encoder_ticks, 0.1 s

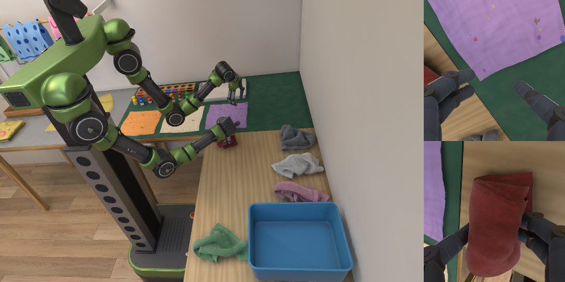R joints -39 22 74 57 -75 106, 440 246 47, -11 33 -94, 29 -89 -34, 40, tips 0 -28 145, 12 29 146, -12 28 146. L joints 22 13 112 -21 -90 -152, 516 435 151, 0 0 -100, 56 83 0, 49, tips 0 34 145, 12 -32 147, -12 -33 147. Torso joints 628. Base. Camera 651 -893 1062, -18 73 -66, 98 9 -17
1601,2299,2886,2696,1198,3252,40,0,-28,145,12,29,146,-12,28,146,2293,2193,3320,1808,1027,318,49,0,34,145,12,-32,147,-12,-33,147,628,0,0,2048

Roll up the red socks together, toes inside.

1613,2285,2870,2793,1215,3195,37,0,-28,145,12,27,146,-12,28,146,2293,2193,3320,1808,1027,318,50,0,34,145,12,-33,147,-12,-32,147,628,0,0,2048
